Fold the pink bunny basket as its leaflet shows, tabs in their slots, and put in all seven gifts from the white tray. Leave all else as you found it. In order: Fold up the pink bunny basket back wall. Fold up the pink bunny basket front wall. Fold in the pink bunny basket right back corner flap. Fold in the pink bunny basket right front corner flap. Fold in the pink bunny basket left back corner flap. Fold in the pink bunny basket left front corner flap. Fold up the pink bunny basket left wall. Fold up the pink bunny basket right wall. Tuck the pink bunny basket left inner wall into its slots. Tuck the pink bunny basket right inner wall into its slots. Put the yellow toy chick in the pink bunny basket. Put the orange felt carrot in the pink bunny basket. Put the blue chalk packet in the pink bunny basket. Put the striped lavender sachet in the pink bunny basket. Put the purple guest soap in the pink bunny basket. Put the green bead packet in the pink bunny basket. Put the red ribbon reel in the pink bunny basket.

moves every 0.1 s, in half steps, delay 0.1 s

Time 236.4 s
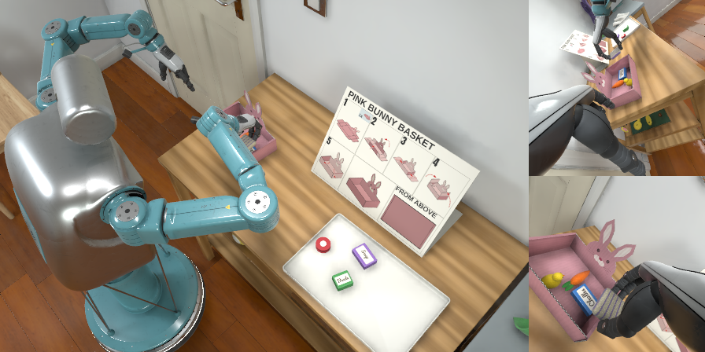C556 R462793483501600500570499572047t515511624i521573625m504573626e478752395 L406787541499600500413499549072t515512623i516394623m507456575e317751563

R428516620500520500500e454504652
R428518620500520500500e437506645
R433518611503518499500e430506625
R458512569503510499500
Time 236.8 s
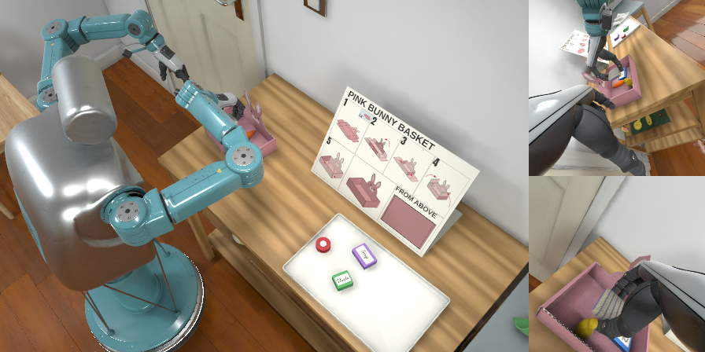C556 R447797508501600500580499560047t515511624i521573625m504573626e469752428 L406788541499600500413499549072t515512623i516394623m507456575e317751563

R484504524
hold
R500500500
hold
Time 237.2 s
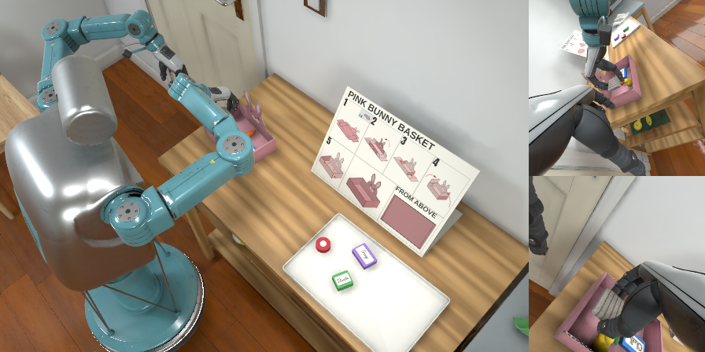C556 R443798514501600501581498558047t515511624i521573625m504573626e462753438 L406787540499600500413499549072t515512623i516394623m507456575e317751563

R500500500
hold
hold
hold
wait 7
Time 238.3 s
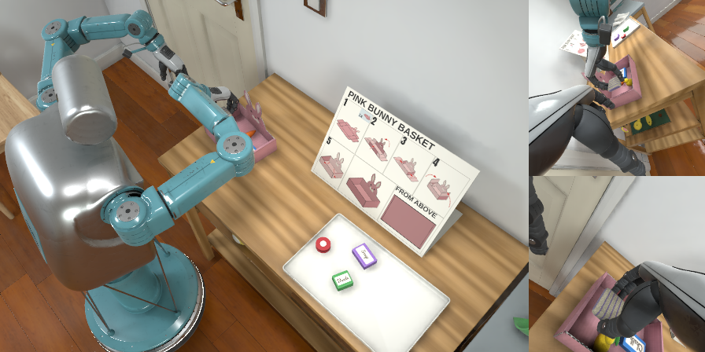C556 R443798514501600501581498558047t515511624i521573625m504573626e462753438 L406787541499600500413499549072t515512623i516394623m507456575e317751563

hold
R508522507
R514544514
R510554513
R504552506
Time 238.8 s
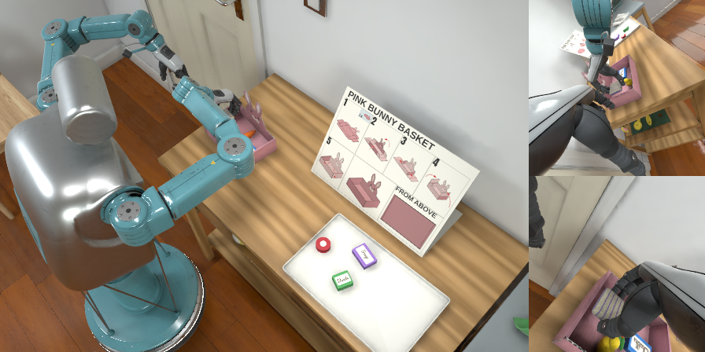C556 R445804516501600501581499558047t515511624i521573625m504573626e462756438 L406787541499600500413499549072t515512623i516394623m507456575e317751563

R502552501
R501550498
R500536500
R500520500e500504500
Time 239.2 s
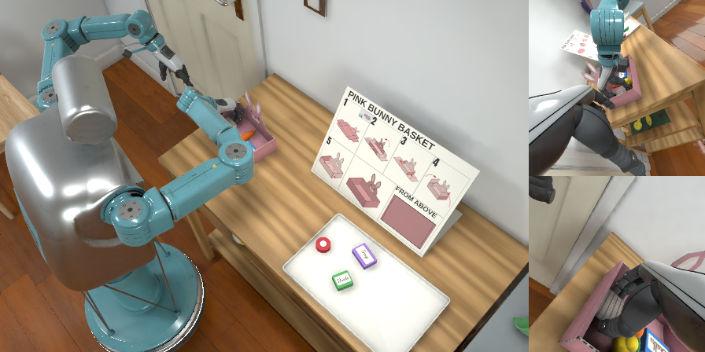C556 R445814516501600501581499558047t515511624i521573625m504573626e462762438 L406787541499600500413499549072t515512623i516394623m507456575e317751563

R500510500
hold
R500500500
hold
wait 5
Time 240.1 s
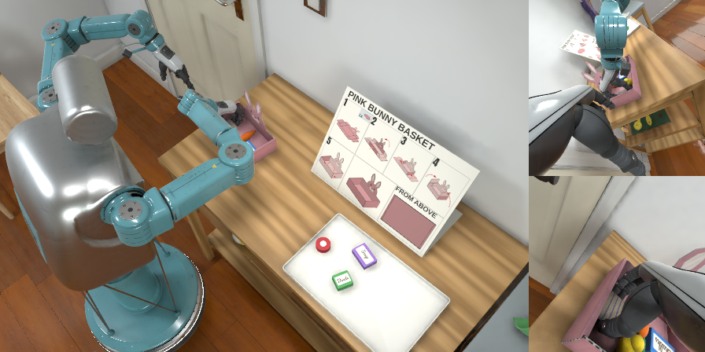C556 R445816517501600501581498558047t515511624i521573625m504573626e462763438 L406787541499600500413499549072t515512623i516394623m507456575e317752563

Rt501514499i499490498m501494499
hold
hold
hold
hold
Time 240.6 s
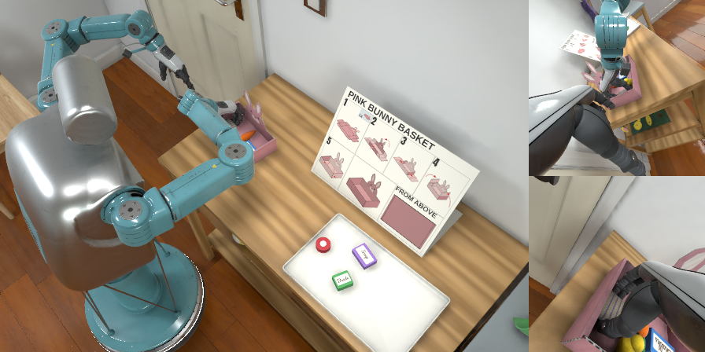C556 R445816517501600501581498558047t515510624i521572625m505572626e462763438 L406787541499600500413499549072t515512623i516394623m507456575e317752563

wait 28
Rt501513499i500492498m500495498
R500502500t500506500i500496499m500498499
R500500500t500499500i500501500m500501500
R500492500
R498472499t500499500i500502500m500502500
R499452497t500498500i500502500m500502500
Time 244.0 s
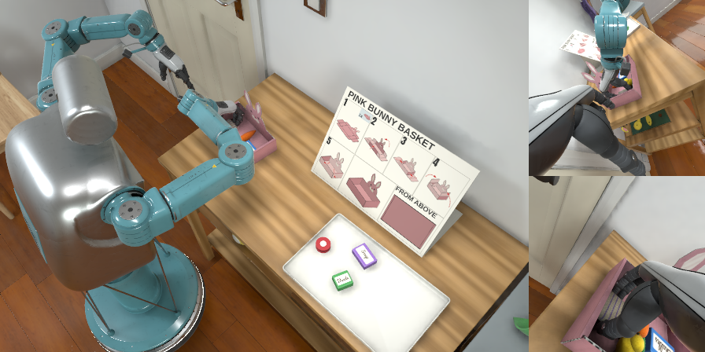C556 R445816517501600501581498558050t515508624i521573625m504573626e462762438 L406787541499600500413499549072t515512623i516394623m507456575e317752563

R492432493t500496500i500504500m500504500
R491422479t500492500i500513500m500513500
R512430447i500514500m500514500e531460458
R542448413500502500500t500497500e550468421
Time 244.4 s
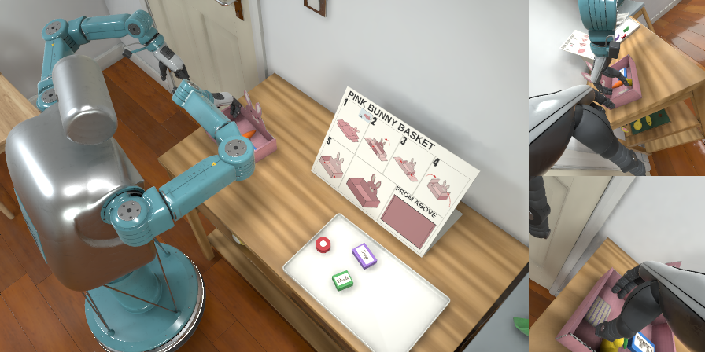C556 R444803514501600501581498558060t515504624i521579626m504579626e463756437 L406787541499600500413499549072t515512623i516394623m507456575e317752563

R562466389499504502500t500502500e558480394
R571478379499504502500t500503500i500501500e555490375
R576486377e544496365
R579486379498504499500t500502500e532496358
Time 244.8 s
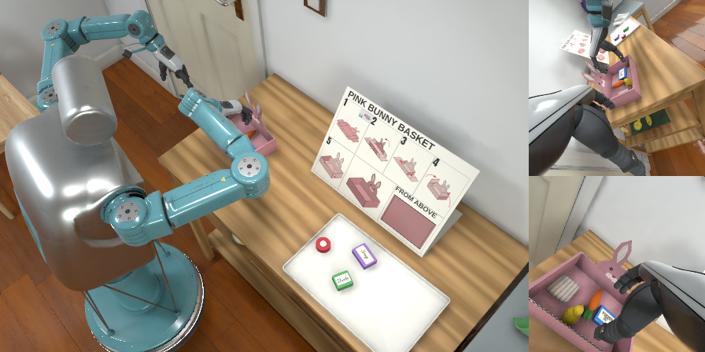C556 R455794493501600502582498557072t515503624i521589625m504589626e474752416 L406788541499600500413499549072t515512623i516394623m507456575e317752563

R585490381e516500354
R589494387497504501500e502502353
R592498390497504501500e487504358
R595500393500504500500e473504365
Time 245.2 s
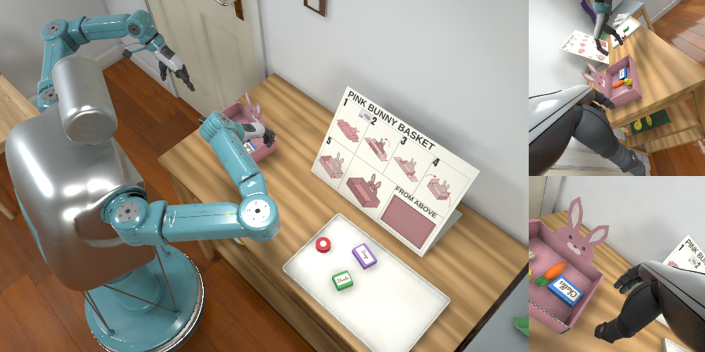C556 R473792468501600502584498555070t515504624i521589625m504589626e478752385 L406787541499600500413499549072t515512623i516394623m507456575e317752563

R599500395500504500500
R599500395498504499500
R597502394498504499500
R597504394500504500500
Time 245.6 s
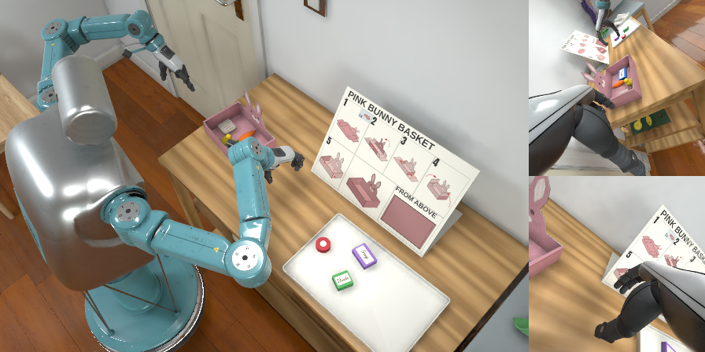C556 R493792446501600501585499553070t515504624i521589625m504589626e470753359 L406787541499600500413499549072t515512623i516394623m507456575e317752563

R599506395500504500500
R599508395500504500500
R597512394500504500500
R596514396501504498500
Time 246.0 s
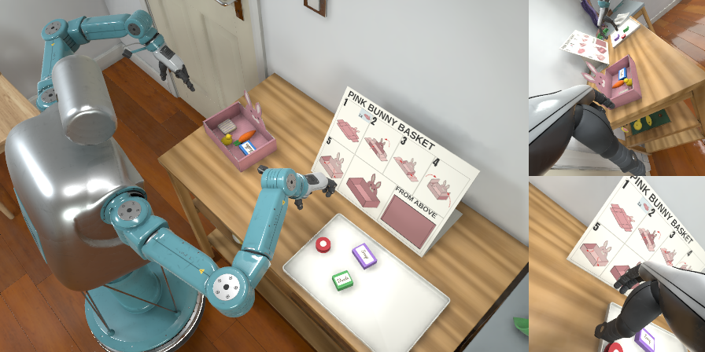C556 R514793423500600501586499551070t515504624i521589625m504589626e461753344 L406787541499600500413499549072t515512623i516394623m507456575e317752563

R596516396499504497500
R598516397499504497500
R599514395498504499500
R590514402498504499500e515498517
